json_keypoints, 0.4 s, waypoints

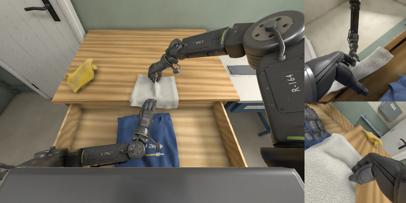R 563 -15 160, 0 0 -100, 3 100 0, 5, tips 13 28 106, 18 45 106, 4 46 105, -11 39 102, -23 40 92. L 399 -4 129, 81 -22 -54, -52 14 -84, 81, tips 13 7 104, 18 -86 105, 3 -86 105, -11 -87 102, -23 -83 89. Base. Head 0 57. Camera 123 0 636, 54 0 -84, 0 -100 0
{"right": {"points": [562.7, -14.6, 280.0, 562.7, -27.4, 160.0, 563.6, -2.6, 159.9], "thumb": [12.6, 28.2, 105.5], "index": [17.8, 45.4, 106.3], "middle": [3.7, 45.7, 105.2], "ring": [-11.0, 38.7, 101.8], "little": [-22.8, 39.8, 91.8]}, "left": {"points": [302.1, 23.1, 193.9, 373.2, 3.3, 86.7, 425.7, -10.7, 171.4], "thumb": [12.6, 7.4, 104.2], "index": [18.0, -85.8, 105.4], "middle": [3.4, -85.8, 105.4], "ring": [-10.9, -86.7, 102.0], "little": [-22.8, -82.6, 88.5]}, "base": [0.0, 0.0, 0.000], "head": [0.000, 1.001]}

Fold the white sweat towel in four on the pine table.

{"right": {"points": [562.7, -14.6, 279.4, 562.8, -25.0, 159.4, 563.4, -5.0, 159.3], "thumb": [13.4, 44.9, 100.0], "index": [16.9, 35.1, 102.4], "middle": [3.3, 41.7, 103.7], "ring": [-10.8, 38.7, 102.1], "little": [-22.7, 40.5, 91.8]}, "left": {"points": [314.3, 22.4, 189.6, 388.4, 2.3, 84.6, 438.5, -11.4, 170.5], "thumb": [12.7, 7.6, 104.5], "index": [17.9, -85.7, 105.7], "middle": [3.5, -86.0, 105.4], "ring": [-10.9, -86.9, 102.0], "little": [-23.4, -85.2, 86.9]}, "base": [0.0, 0.2, 0.000]}
